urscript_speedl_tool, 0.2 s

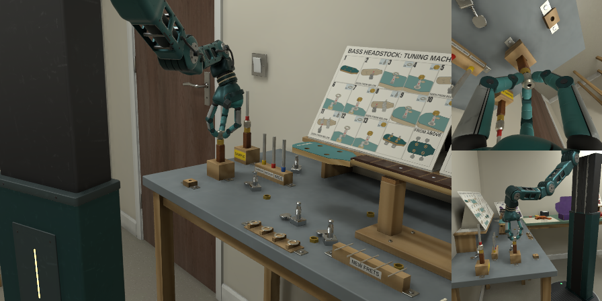R -13 379 1603, -18 98 11, -83 -21 52, 18, tips 0 -15 151, 16 9 152, -16 9 152. Base. Camera 1362, 0 26 96, 100 0 0

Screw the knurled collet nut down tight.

speedl(in_tool([0.004, 0.000, 0.000, 0.02, -0.41, 2.03]), a=5)
rq_move(248)
set_thumb([0.000, 0.000, 0.000])
set_index([0.000, 0.000, 0.000])
set_middle([0.000, 0.000, 0.000])
set_base([0.000, 0.000, 0.00])
